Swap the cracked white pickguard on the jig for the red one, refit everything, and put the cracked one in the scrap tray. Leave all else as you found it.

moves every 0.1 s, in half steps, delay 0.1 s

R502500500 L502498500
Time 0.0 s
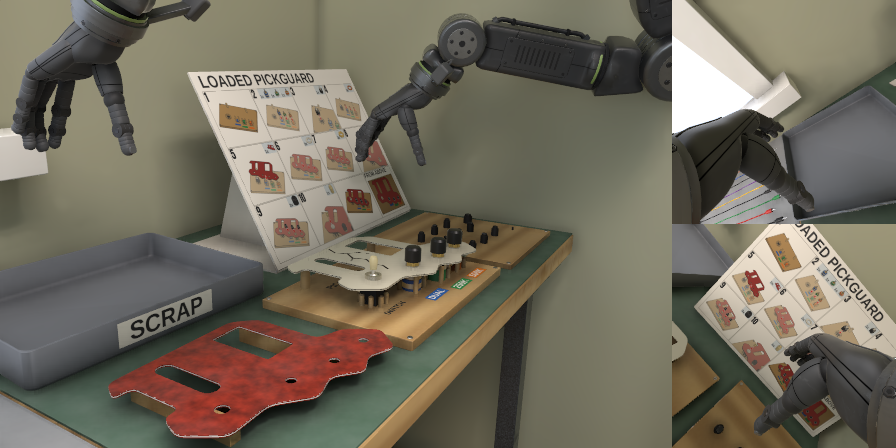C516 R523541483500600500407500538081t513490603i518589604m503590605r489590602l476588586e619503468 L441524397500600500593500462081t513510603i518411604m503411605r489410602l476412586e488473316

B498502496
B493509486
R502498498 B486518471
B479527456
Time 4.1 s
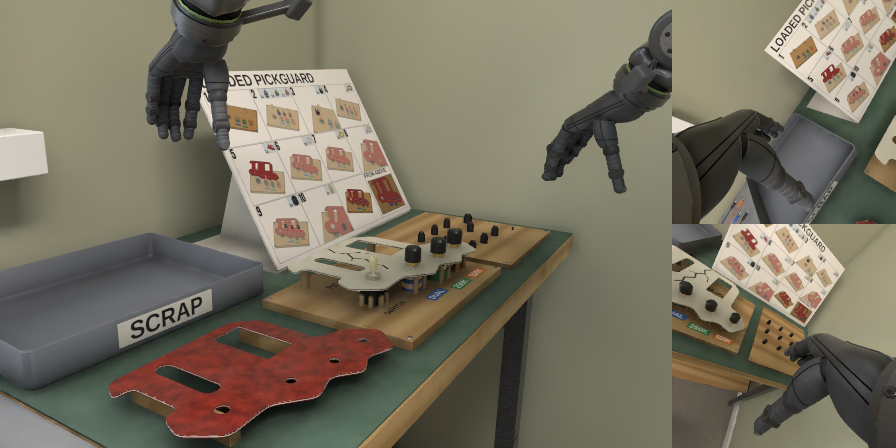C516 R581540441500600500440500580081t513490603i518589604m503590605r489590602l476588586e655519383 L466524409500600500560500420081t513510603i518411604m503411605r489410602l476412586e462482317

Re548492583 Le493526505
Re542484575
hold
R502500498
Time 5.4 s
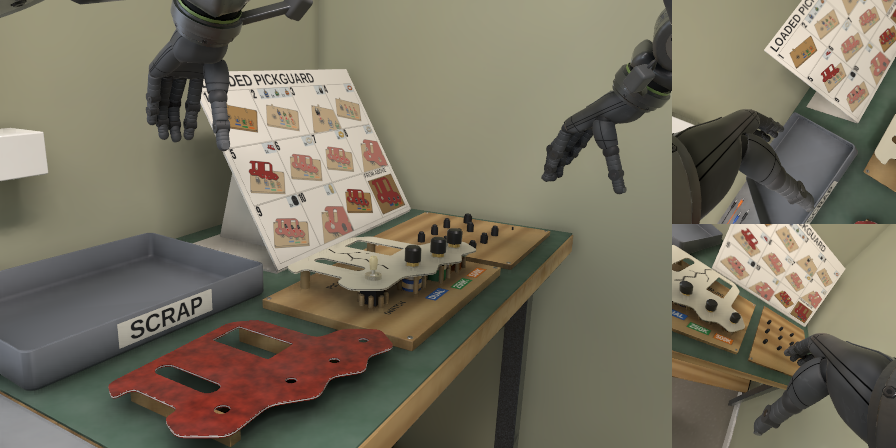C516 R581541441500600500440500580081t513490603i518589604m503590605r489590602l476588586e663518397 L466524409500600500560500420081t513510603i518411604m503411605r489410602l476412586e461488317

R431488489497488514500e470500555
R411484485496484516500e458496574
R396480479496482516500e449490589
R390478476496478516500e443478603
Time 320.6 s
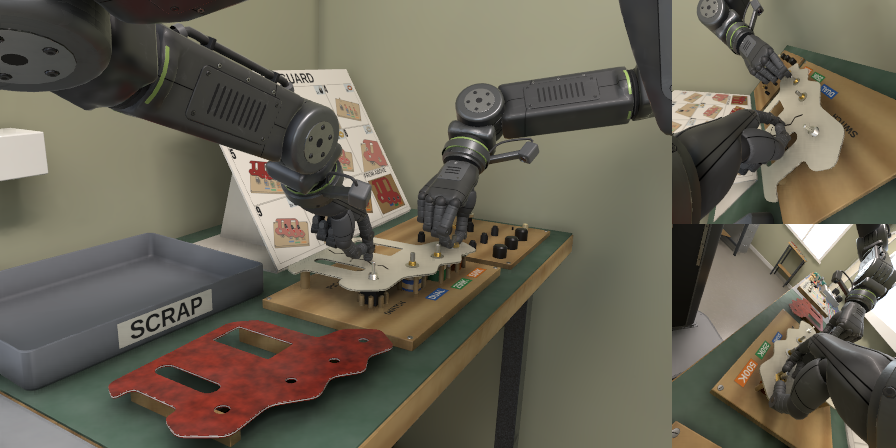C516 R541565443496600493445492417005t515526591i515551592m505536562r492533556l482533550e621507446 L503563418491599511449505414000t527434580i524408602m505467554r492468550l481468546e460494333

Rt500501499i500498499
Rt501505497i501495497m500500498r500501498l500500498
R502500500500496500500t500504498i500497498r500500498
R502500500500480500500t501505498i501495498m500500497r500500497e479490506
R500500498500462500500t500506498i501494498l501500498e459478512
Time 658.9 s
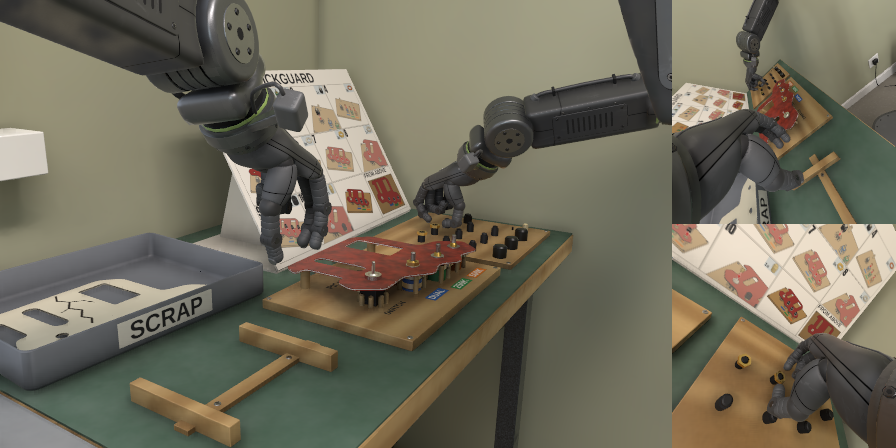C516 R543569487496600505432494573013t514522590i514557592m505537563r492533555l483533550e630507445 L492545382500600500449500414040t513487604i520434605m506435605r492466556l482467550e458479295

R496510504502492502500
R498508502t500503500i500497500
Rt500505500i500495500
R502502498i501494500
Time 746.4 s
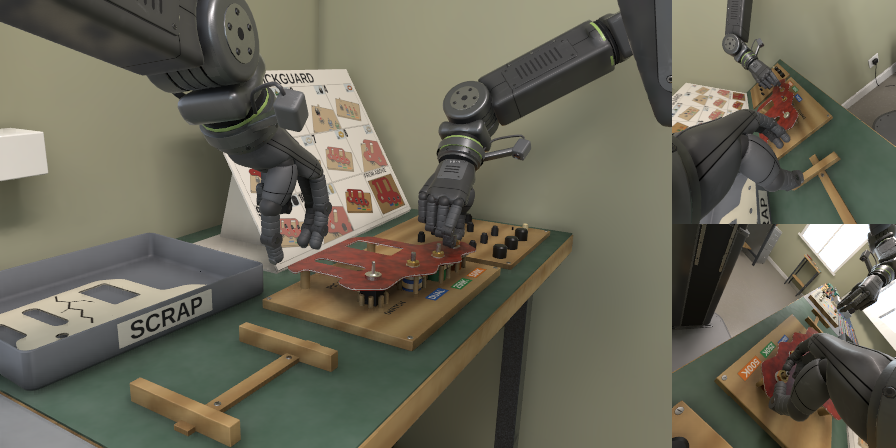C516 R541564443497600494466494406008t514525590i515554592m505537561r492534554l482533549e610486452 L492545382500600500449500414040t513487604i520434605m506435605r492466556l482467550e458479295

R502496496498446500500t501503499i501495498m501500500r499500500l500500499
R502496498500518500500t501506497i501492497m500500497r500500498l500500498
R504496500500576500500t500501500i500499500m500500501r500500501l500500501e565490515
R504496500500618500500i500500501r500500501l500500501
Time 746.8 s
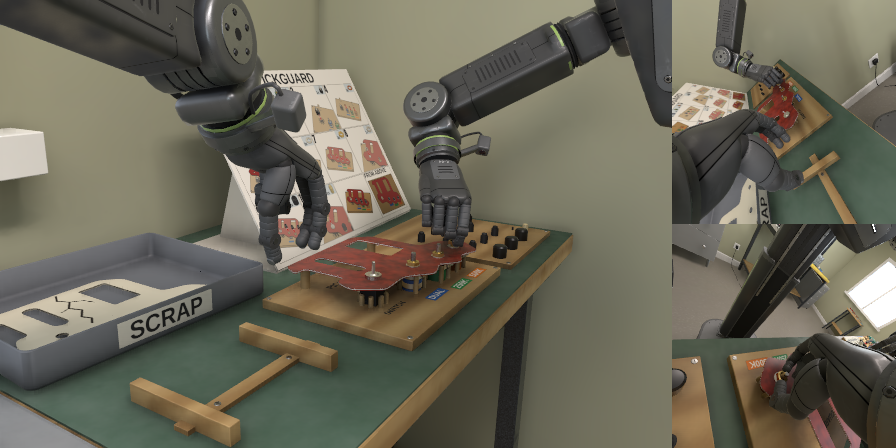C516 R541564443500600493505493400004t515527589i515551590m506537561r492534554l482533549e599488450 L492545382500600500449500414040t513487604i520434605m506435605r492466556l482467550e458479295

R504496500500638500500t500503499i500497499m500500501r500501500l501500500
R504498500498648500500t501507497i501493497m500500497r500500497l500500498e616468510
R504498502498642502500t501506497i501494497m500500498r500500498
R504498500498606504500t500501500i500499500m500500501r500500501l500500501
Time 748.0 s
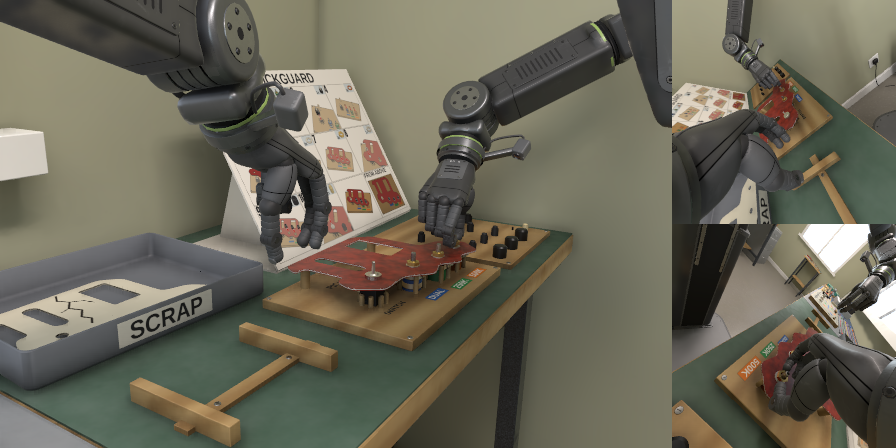C516 R541564443497600494467494406008t514524590i515554591m505536562r492534555l482533550e610486452 L492545382500600500449500414040t513487604i520434605m506435605r492466556l482467550e458479295

R500496498500446498500t500504499i500496498m500500499r500500499l500500499
R502496500500518498500t500507497i501493497m500500497r500500498l500500498
R504496500500578498500t501509496i502491496r500500497e565488515
R504496500500618500500i501493497m500500497l501500498
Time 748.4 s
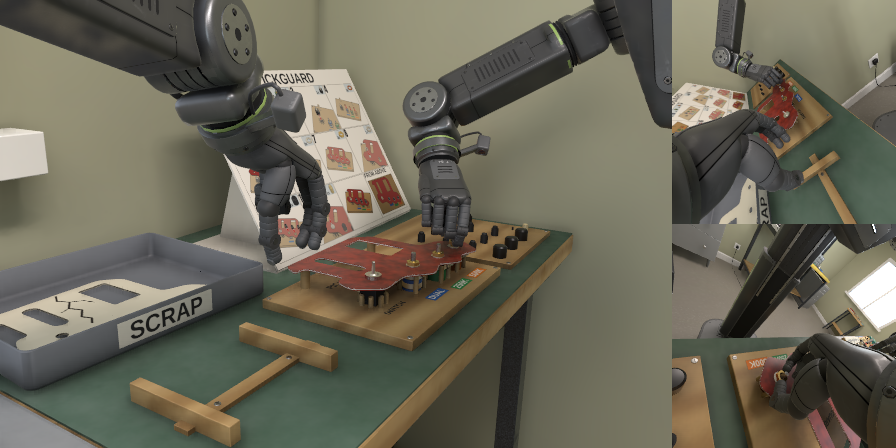C516 R541564443500600493506493400004t514527590i515551591m505536561r492534554l482533549e599487450 L492545382500600500449500414040t513487604i520434605m506435605r492466556l482467550e458479295

R504496498500638500500t501508497i501493497m500500497r500500498l501501498e619474516
R506498501500646502500i501492497r500500498
R506500501498642502500t500506498i501494498l500500499
R506500501498606504500t500502499i500498499m500500501r500500501l500499500
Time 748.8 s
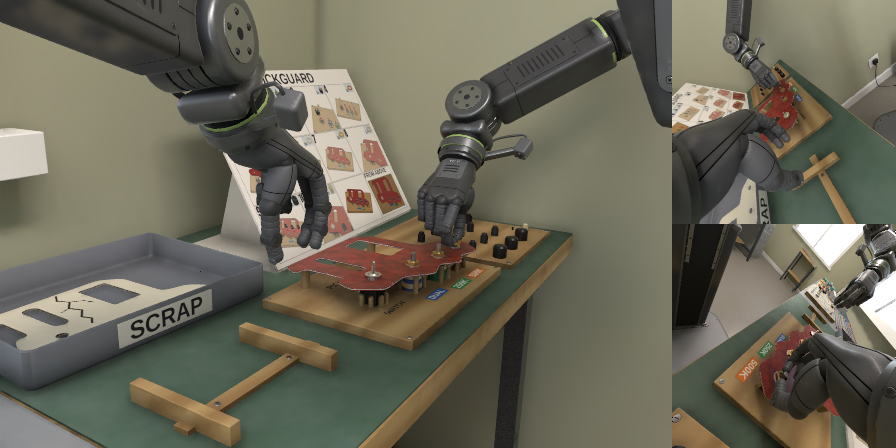C516 R541564443497600496444495417003t515528590i515551591m505537557r492534551l483534546e615484453 L492545382500600500449500414040t513487604i520434605m506435605r492466556l482467550e458479295

R504498498498556504500t500499500i500500499l500499501
R500498496498484502500t500498500i500501500
R498496496500424500500t501498500i500502500
R498498496500382500500e426544494
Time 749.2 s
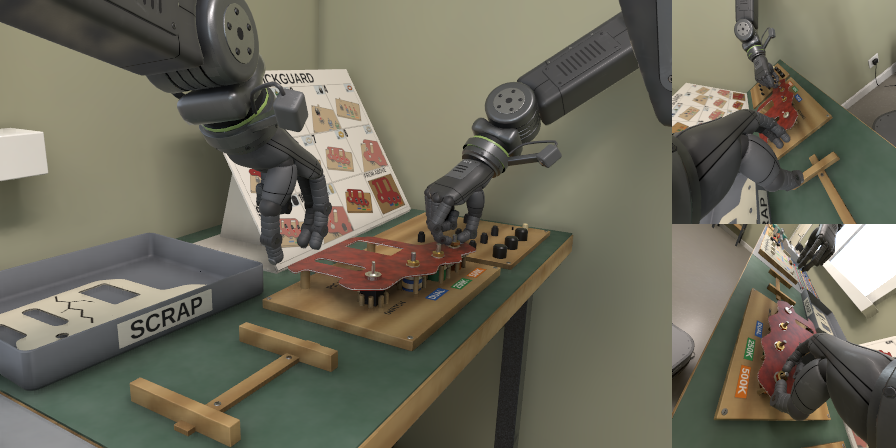C516 R541564444494600497416494446004t514527590i515551591m505536558r492534552l482533547e623481453 L492545382500600500449500414040t513487604i520434605m506435605r492466556l482467550e458479295

R500498498500362502500t500499500
R500498496498356502500i500501500m500500501r500500501l500500501e373528485
R501498494498360500500t499502501i500498501m500500505r500500503l500500503e368514478
R500496496498396500500t500502500i500498500m500500504
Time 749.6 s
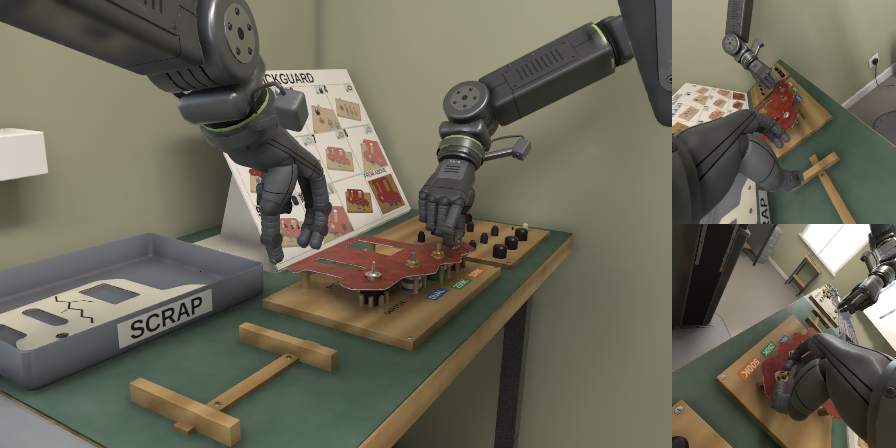C516 R541564443497600495467494406007t515526590i515554591m505537558r492534552l482533547e610487452 L492545382500600500449500414040t513487604i520434605m506435605r492466556l482467550e458479295

R502496498498446498500t500505498i500496498m500500501r500501500l500501500
R502496500500516498500t501508496i501493496m500500497r500500498l500500498e506494503
R504498500500578498500t501508496i501493496l501500498
R504496500500618500500t501508497i501493497m500500497r500500498l501500498e605482519
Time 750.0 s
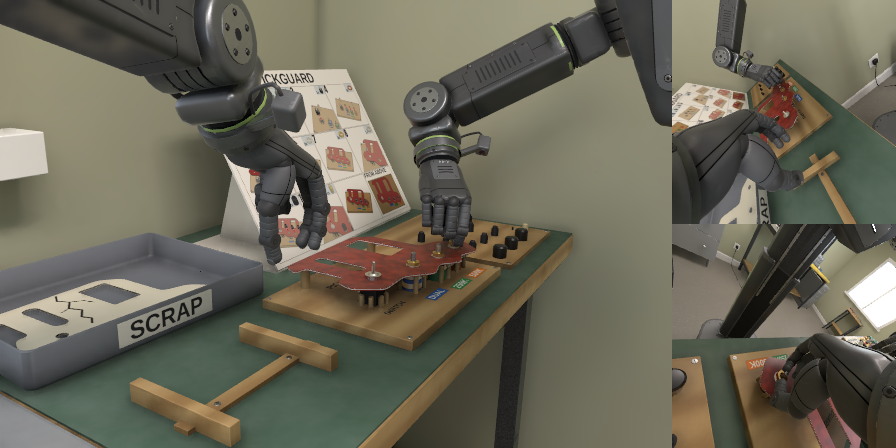C516 R541564443500600493506493400003t515528589i515551591m505536560r492534554l482533549e599488450 L492545382500600500449500414040t513487604i520434605m506435605r492466556l482467550e458479295

R504496498500640500500m500500497r500500498l501500498
R504498500500646502500i501493497r500500498e618464510
R504498500498642502500t501506498i501494498l500500499
R504498500498606504500t500502499i500498499m500500501r500500501l500500501
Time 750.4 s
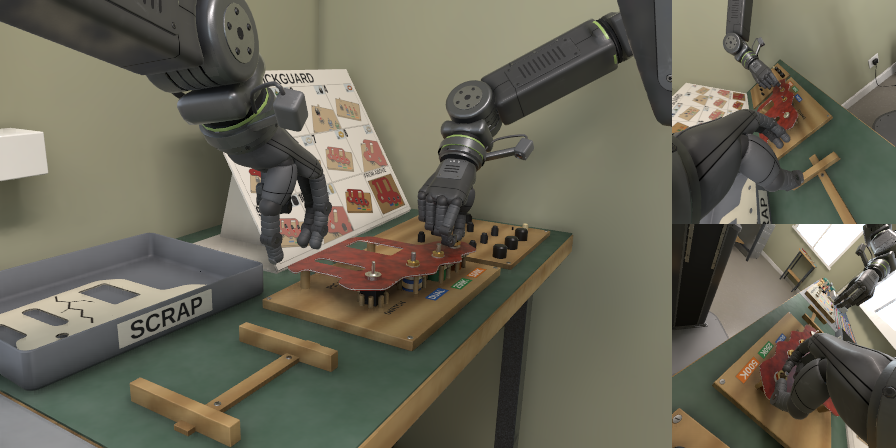C516 R541564443497600496444495417002t515529590i515551591m506536556r492534551l483533546e615484453 L492545382500600500449500414040t513487604i520434605m506435605r492466556l482467550e458479295

R504498498498556504500t500499500i500501500
R500498496498484502500t500498500e498514498
R498496496500424500500i500502500
R498498496500382500500e420542496
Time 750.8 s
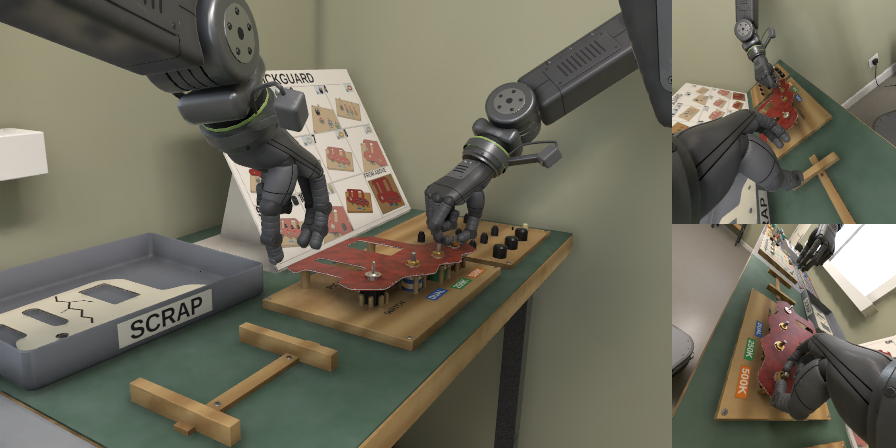C516 R541564443494600497416493446004t514527590i515552591m505536557r492534552l483533547e623480453 L492545382500600500449500414040t513487604i520434605m506435605r492466556l482467550e458479295

R500498498500362502500
R500498496498354502500t500499500e371526485
R500498496498360500500t500502501i500498501m500500505r499500503l500500503e364514478
R500496496498396500500t500502500i500499500
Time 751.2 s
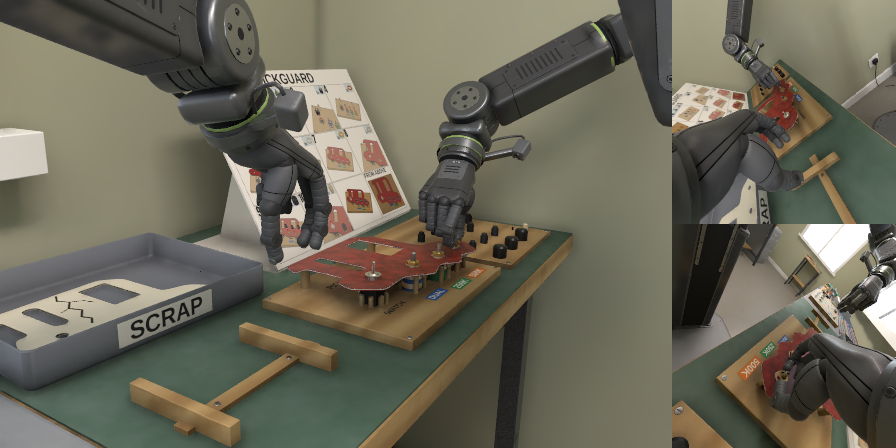C516 R541564443497600494466494406006t515526590i515554591m505536557r492534552l483533547e610486452 L492545382500600500449500414040t513487604i520434605m506435605r492466556l482467550e458479295

R500496498500446498500t501506498i501496498m500500502r500501501l500500501
R502496498500516498500t501509496i501493496m500500497r500500498l500500498e506492503
R504496500500576498500i501493497m500500497
R504496500500618500500m500500497r500500498l501500498
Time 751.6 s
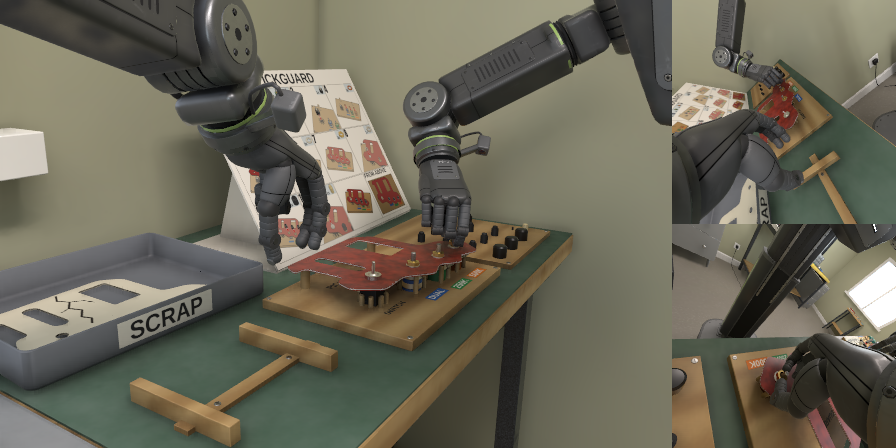C516 R541564443500600493506493400002t515529590i515552590m506536560r492534554l482533549e599487450 L492545382500600500449500414040t513487604i520434605m506435605r492466556l482467550e458479295

R504496498500640500500t501508497i501493497m500500497r500500498l501501498e623478517
R504498500500648502500r500500498
R504498500498642502500t501506498i501494498l500500499
R504498500498606504500t500502499i500498499m500500501r500500501l500499500
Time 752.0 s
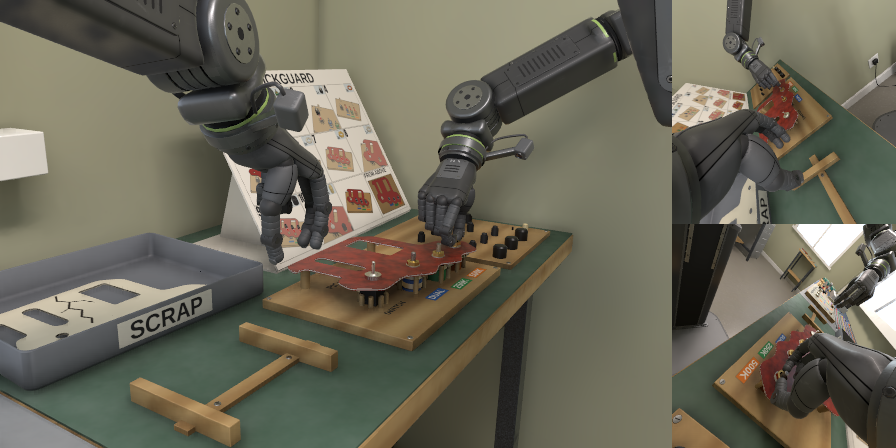C516 R541564443497600496444495417002t515529590i515552591m506536556r492534551l483534546e615484453 L493545382500600500449500414040t513487604i520434605m506435605r492466556l482467550e458479295

Rt500499500i500501500l500499501
R502500498t500499500
Rt501498500i500502500m500500501
Rt500498500i499503500
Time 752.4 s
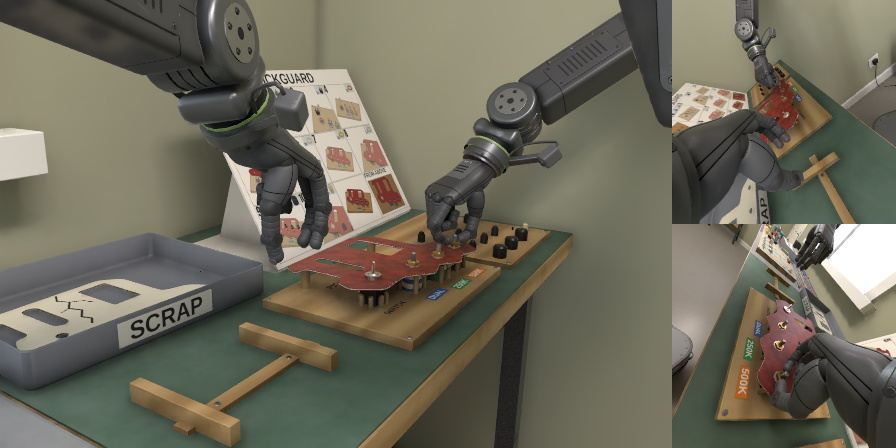C516 R541564444494600497414493450004t514528590i515552591m506536557r492534552l482533547e623480453 L492545382500600500449500414040t513487604i520434605m506435605r492466556l482467550e458479295

Rt500497500
Ri500502500
Rt500498500m500500501l500500501
R500498498500494500500t501500500i500499500m500500502r500500502
R500496496500456500500t501500500i500499501m500500503l500500501
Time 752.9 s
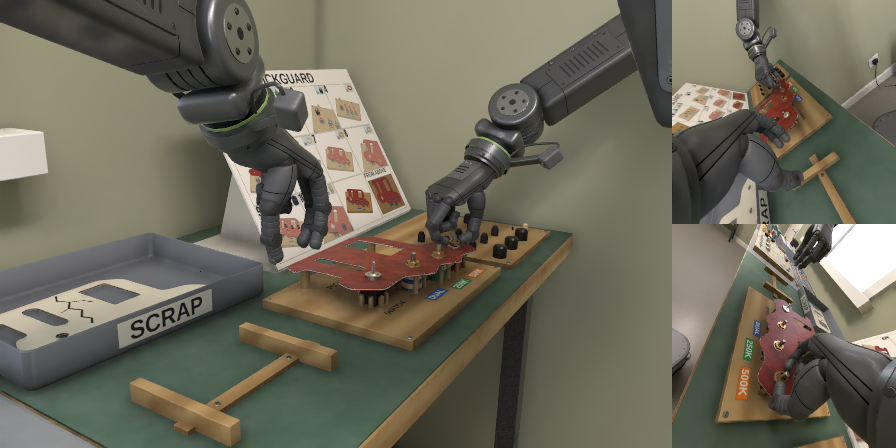C516 R541564443494600497413493451009t514525590i515556591m506536558r492534552l482533547e623480453 L492545382500600500449500414040t513487604i520434605m506435605r492466556l482467550e458479295

R501496494500414500500t500500501m500500503l500500501
R501498494500378500500r500500502l500500501e420544496
R500498496500362500500l500500502
R498498496498354500500
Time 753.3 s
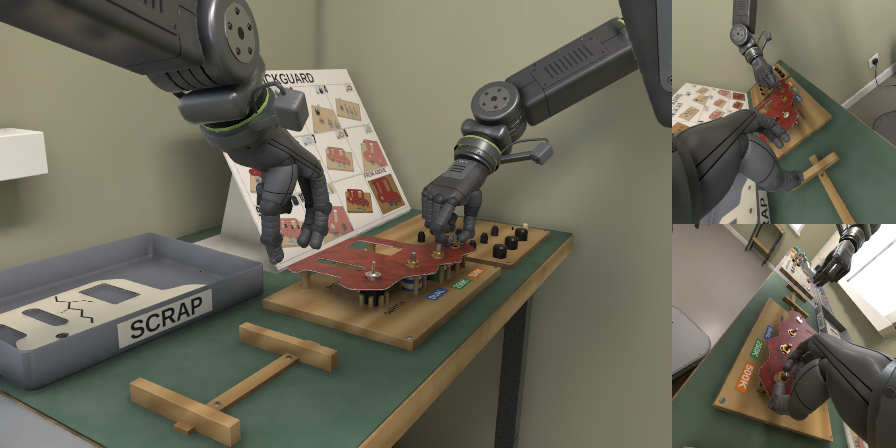C516 R541564443496600496434494425008t515524591i515555592m506536561r492533554l482533549e619485453 L493545382500600500449500414040t513487604i520434605m506435605r492466556l482467550e458479295

R501498494498360500500t500502499i500497500m500500501e368514478
R501498494498396500500t500501499i500499500
R502496496500446500500t500504498i500496498m500500499r500500499l501500499
R502496500500518498500t500499500i500499500m500501500r500501500l501500500e506494503
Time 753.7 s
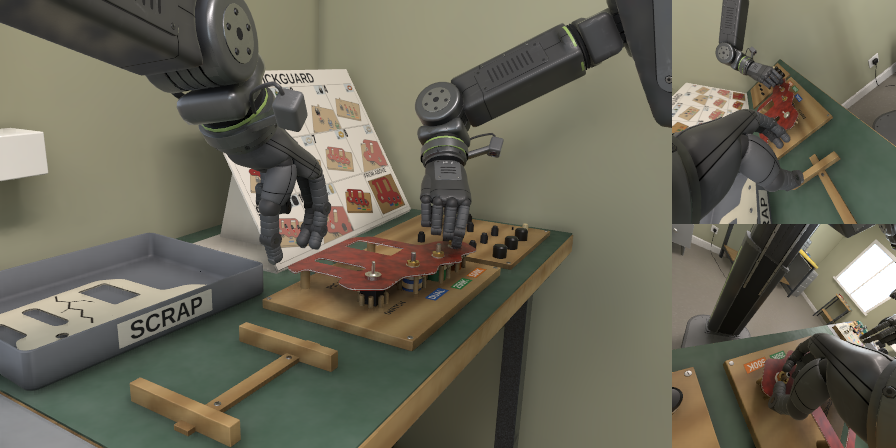C516 R541564443499600493500493400007t515525591i515553592m506536562r492533556l482533550e601488451 L492545382500600500449500414040t513487604i520434605m506435605r492466556l482467550e458479295

R504496502500578498500t500502499i500497499r500500499
R504496502500620500500t501505498i501495498m500500498r500500498l500500498e605484519
R504496500500638500500t501508497i502492497
R504498500500646502500t501508497i501492497m500500497r500500497e616466510
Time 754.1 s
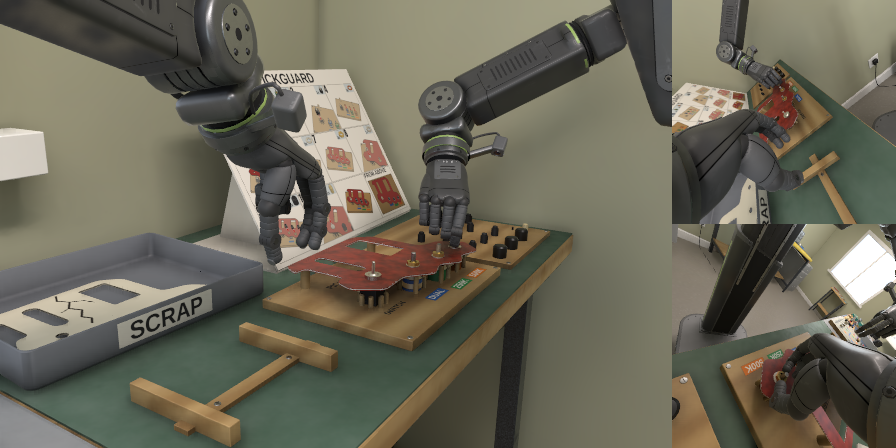C516 R541564443499600494478494403005t514526590i515551591m506537562r492534555l483533549e606486452 L492545382500600500449500414040t513487604i520434605m506435605r492466556l482467550e458479295

R506500501498642502500t501506498i501494498
R504500500498606504500t501502499i500498499m500500501r500500501
R504500500498556504500t500499500i500501500l500500501
R502498498498484502500t500498500i500502500e494512499
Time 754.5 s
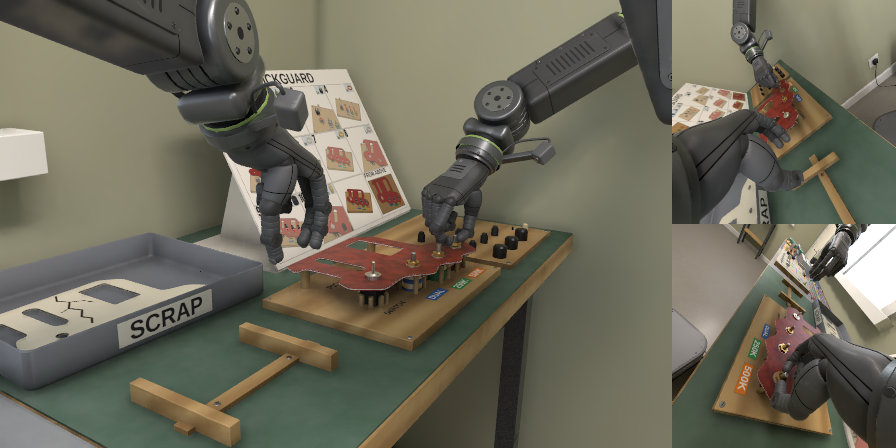C516 R541564443495600497419494441004t514527590i515551591m506537559r492534552l482533548e621481453 L492545382500600500449500414040t513487604i520434605m506435605r492466556l482467550e458479295

R500498496500424500500
R500498496500382500500e422542496
R498498496498362502500t501500500
R500498496498354502500e373530485
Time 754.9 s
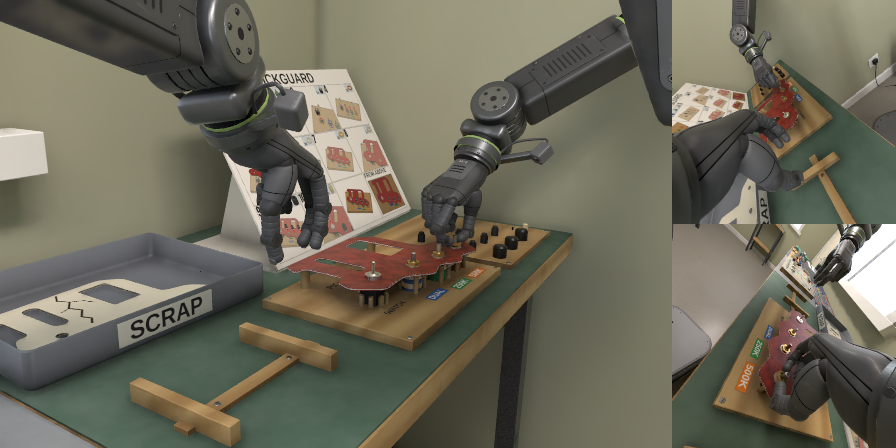C516 R541564443496600496434494425007t514525590i515553591m506536560r492534554l482533549e618483453 L492545382500600500449500414040t513487604i520434605m506435605r492466556l482467550e458479295

R501498494498360500500t500502501i499498501m500500502r500500502l500500502e368514478
R501496494498396500500t500501500i500499500l500500501
R500496498500446498500t500504499i500496499m499500500r499500500
R502496500500518498500t500507497i501494497m500500497r500500497l501500498e508494503
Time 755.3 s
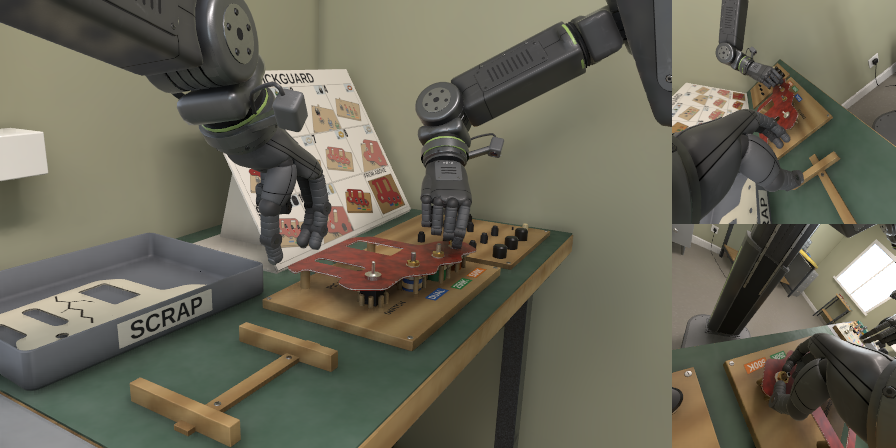C516 R541565443499600493494493400006t515526590i515552592m506536561r492534555l482533550e601487451 L492545382500600500449500414040t513487604i520434605m506435605r492466556l482467550e458479295

R504498502500578500500i501494497
R504496500500620500500m500500497l501500498e607482519
R504496500500638500500t501508497i501494498m500500497r500500498l500500498
R504496502500646500500i501493497r500500498l500500498e614468510
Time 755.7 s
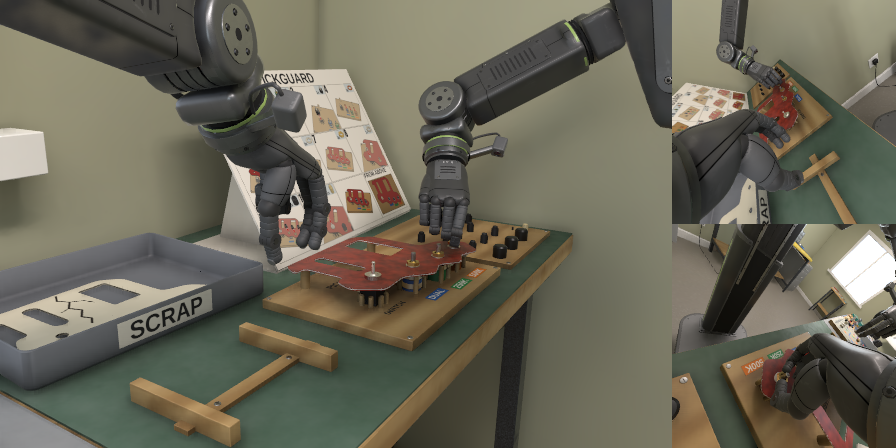C516 R541564443498600494479494403003t514528590i515550590m505536559r492533553l483533548e606486452 L492545382500600500448500414040t513487604i520434605m506435605r492466556l482467550e458479295

R504498502498642502500t501506497i501495498
R504498500498606504500t500502499i500498499m500500501r500500501l500500501
R502498500497556506500t500499500i500501500
R500498498498484504500t500498500
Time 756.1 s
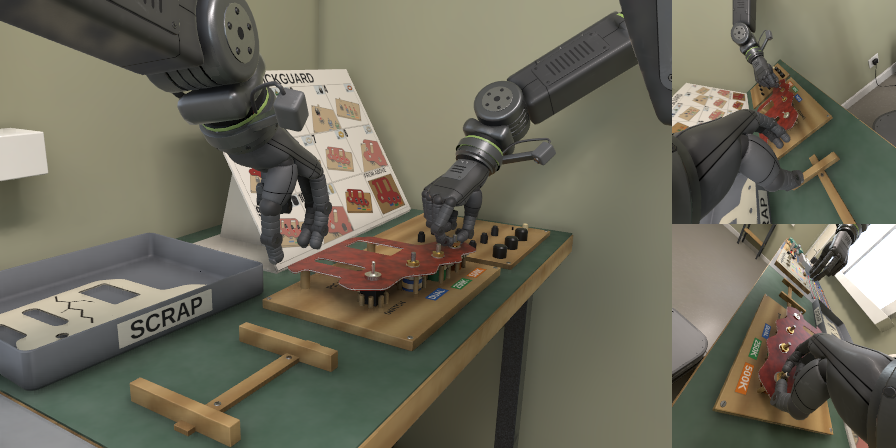C516 R541564443495600497419495441003t514528590i515550591m505536557r492533551l482533546e621480453 L492545382500600500449500414040t513487604i520434605m506435605r492466556l482467550e458479295

R500496496500424502500t500498500i500502500
R500498496500382500500e422546496
R500498496500362500500
R498498496500354500500
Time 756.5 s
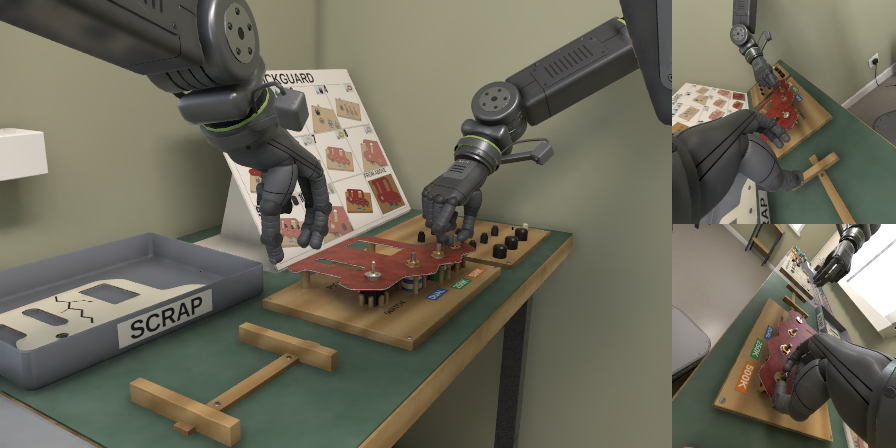C516 R541564443495600496434494425006t514526590i515552591m505536558r492533552l482533547e619484453 L492545382500600500449500414040t513487604i520434605m506435605r492466556l482467550e458479295

R501498494498360500500t501503501i500501501m500500505r500500503l500500503e363514480
R500496496498396500500t501502499i500499500m500500504
R502496496498446498500t501506498i500495499m500500501r499501500l500501500
R502496500500518498500t501508496i501492496m500500497r500500497l501500498
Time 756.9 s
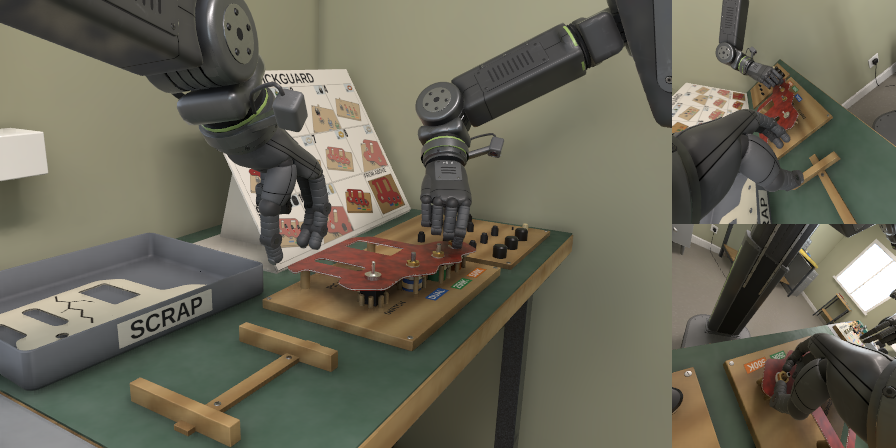C516 R541564443499600493500493400005t514527590i515553591m505536561r492533555l482533550e601488451 L492545382500600500449500414040t513487604i520434605m506435605r492466556l482467550e458479295

R502496500500578498500l501500498e565490513
R504496500500618500500t501508497i501493497m500500497r500500498l501500498
R504496500500638502500m500500497r500500498l500500498e617476516
R504498500500646502500r500500498l500500498
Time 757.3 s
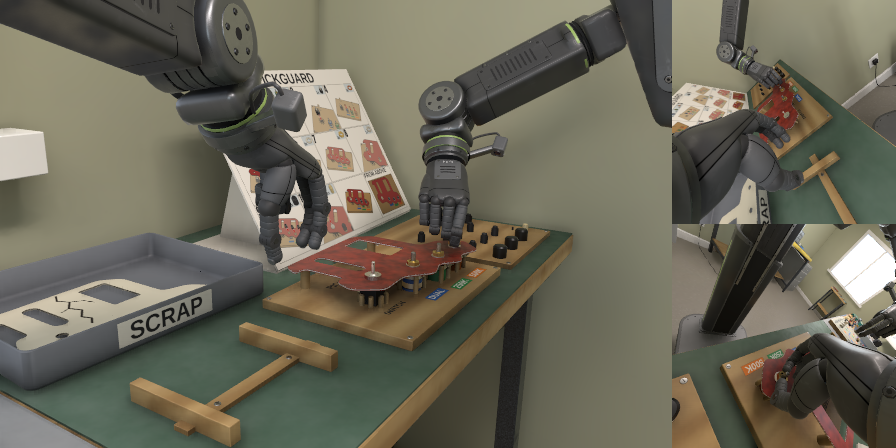C516 R541564443499600494478494403002t515529589i515551591m505536558r492533552l483533547e606486452 L492545382500600500449500414040t513487604i520434605m506435605r492466556l482467550e458479295

R504498502498642502500t501506497i501494497
R504498500498606504500t500502499i500498499m500500501r500500501l500500501
R502498500498556504500t500499500i500501500
R500496498498484502500t500499500e494508499
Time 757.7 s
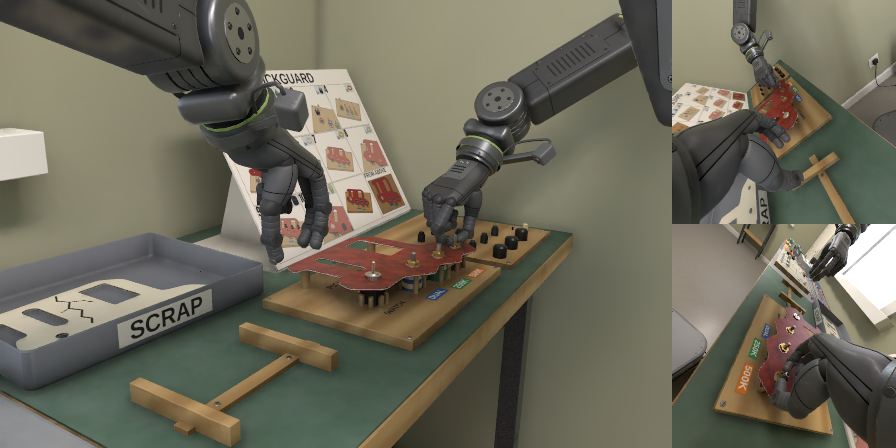C516 R541564443495600497419494441002t515529590i515551591m505536556r492533550l482533546e622481453 L492545382500600500449500414040t513487604i520434605m506435605r492466556l482467550e458479295

R498496496500424500500t500498500i500502500
R498498496500382500500i500502500e420538496
R498498496500362502500
R500498496498354502500e371528485
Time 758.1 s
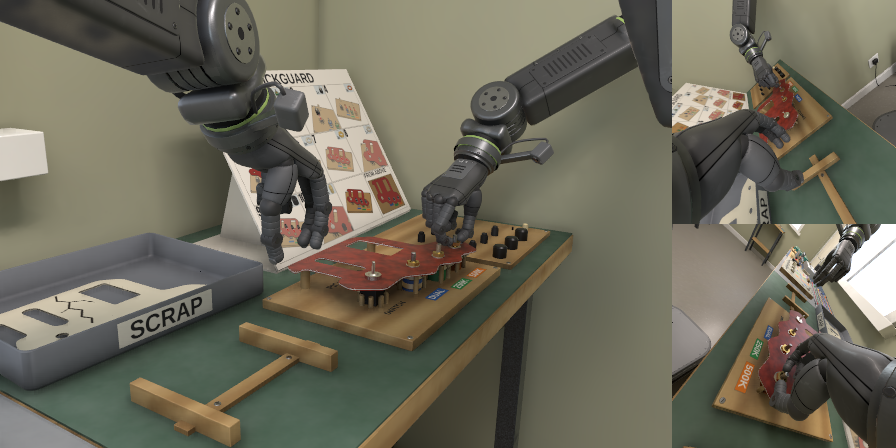C516 R541564443496600496434494425005t514526590i515553591m505536557r492533552l482533547e619484453 L492545382500600500449500414040t513487604i520434605m506435605r492466556l482467550e458479295

R501498494498360500500t500503501i500498501m500500505r500500504l500500503e366514478
R501498494498396500500t500502500i500499500
R500496496500446498500t501506498i501496498m500500502r499501501l500500501
R502496498500516498500t501509496i501493497m500500498r500500498l500500498e506494503
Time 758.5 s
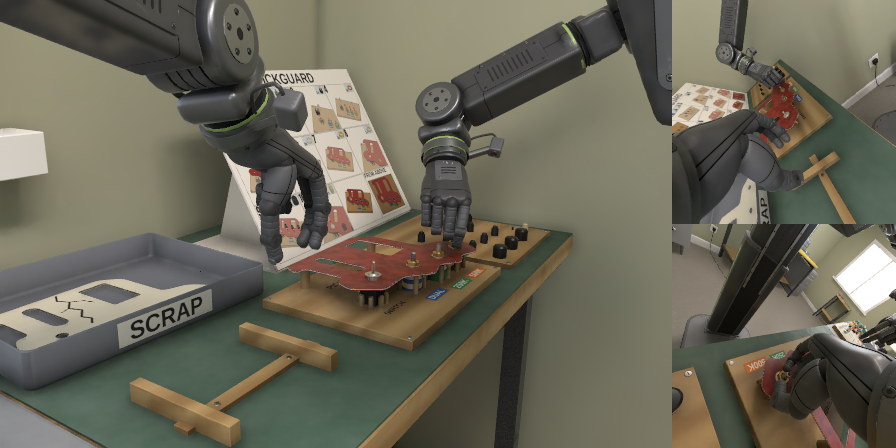C516 R541564443499600493500493400004t514527591i515553591m505536561r492533555l482533549e601487451 L492545382500600500449500414040t513487604i520434605m506435605r492466556l482467550e458479295

R504496500500576498500t501507496i501494497l501500498
R504496500500618500500t501507497m500500497r500500498l501500498e605482519
R504496500500638500500t501507497i501494497m500500497r500500498l501500498
R504498500500648502500t500508497i501493497r500500498
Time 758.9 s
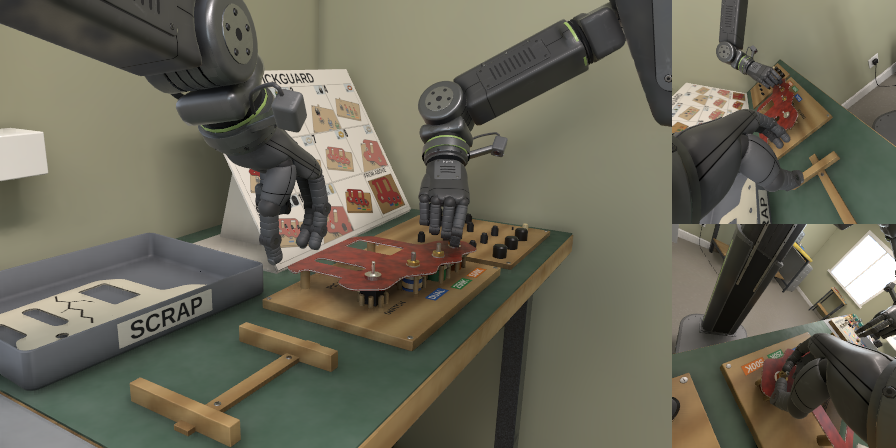C516 R541564443499600494479493402002t515529589i515551591m506536559r492533553l483533547e606486452 L492545382500600500448500414040t513487604i520434605m506435605r492466556l482467550e458479295

R504498502498642502500t500506498i501495498
R504498500498606504500t500502499i500498499m500500501r500500501
R502498500498556504500t500499500i500501500l500500501
R500496498498484502500t500498500i500501500
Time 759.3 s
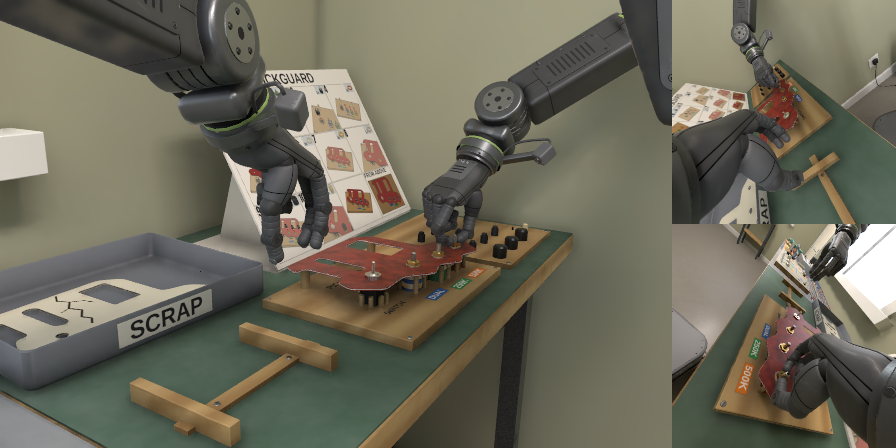C516 R541564443495600497419494441002t515529590i515552591m506536557r492533551l483533546e622481453 L493545382500600500449500414040t513487604i520434605m506435605r492466556l482467550e458479295

R498496496500424500500i500502500
R498496496500382500500e422542496
R500498496500362502500
R500498496498354502500t500499500
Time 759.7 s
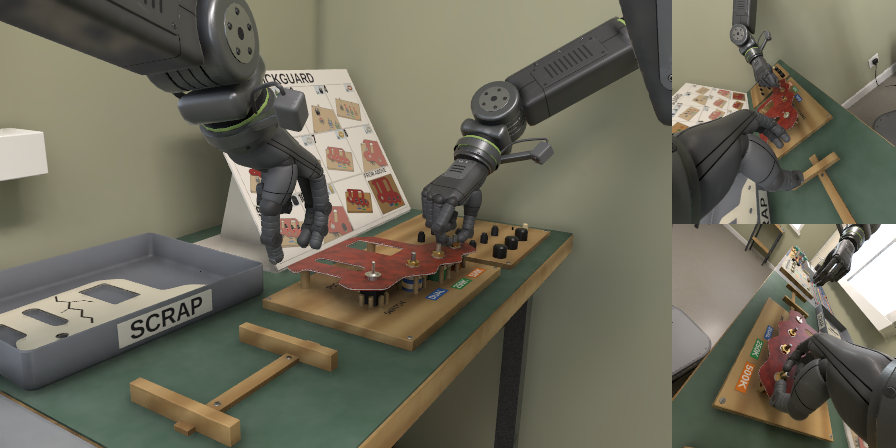C516 R541564443496600496434494425005t515527590i515553591m506536558r492533552l482533547e619484453 L492545382500600500449500414040t513487604i520434605m506435605r492466556l482467550e458479295

R501498494498358500500t500500501i500498501m500500505r499501503l500500503e361514480
R501498494498394500500t500502500i500499500
R500496496500446498500t500506498i500496499m500501502r500501501l500500501
R502496500500518498500t501510496i501494497m500500497r500500498l500500498
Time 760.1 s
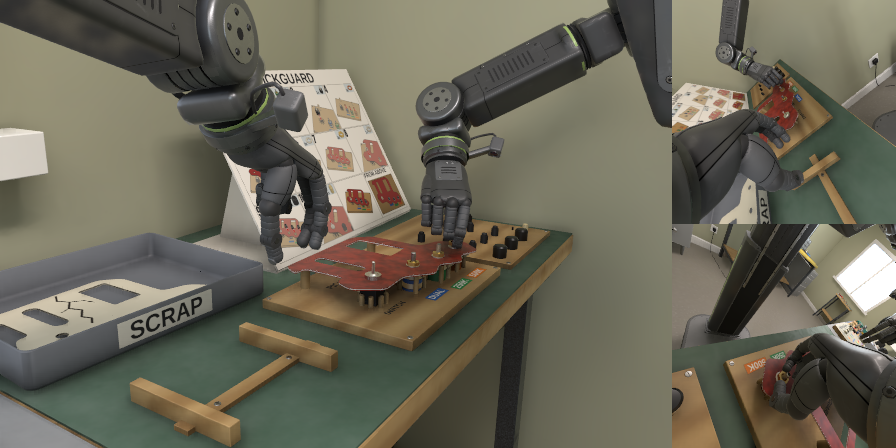C516 R541564443499600493493493400005t515526591i515553591m506536560r492534554l482533548e601488451 L492545382500600500449500414040t513487604i520434605m506435605r492466556l482467550e458479295

R502496500500578500500t501508496m500500497e563490515
R504496500500618500500t501508496m500500497r500500498l501500498
R504496498500638502500t501509496i501494497m500500497r500500498l501501498
R504496500498646502500i501493497r500500498e614468510
